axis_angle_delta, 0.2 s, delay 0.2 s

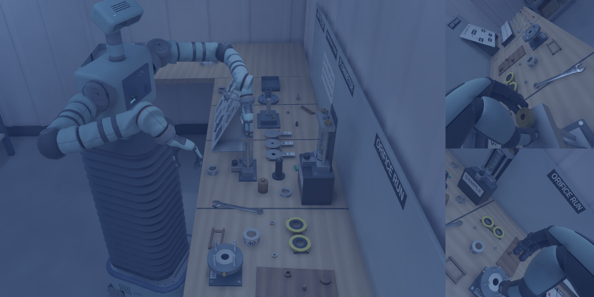R 470 -348 383, 0 0 -100, 94 35 0, 40, tips 12 13 104, 20 65 105, 5 66 105. L 496 116 228, 0 1 -100, -56 83 1, 29, tips 13 -18 105, 21 -59 105, 5 -60 105. Base. Camera 1006 -1255 1148, -34 75 -56, 92 39 -4

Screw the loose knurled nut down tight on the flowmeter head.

right position: 0.0 0.0 0.0; gripper: 4.0; thumb: 0.0 -0.1 0.0; index: 0.1 0.0 0.0; middle: 0.0 0.0 0.0
left position: 0.0 -0.1 0.1; rotation: -0.01 -0.01 1.00 47.2; gripper: 2.9; thumb: 0.0 0.0 0.0; index: -0.1 -0.1 0.0; middle: 0.0 0.0 0.0
base: 0.0 0.0 0.0
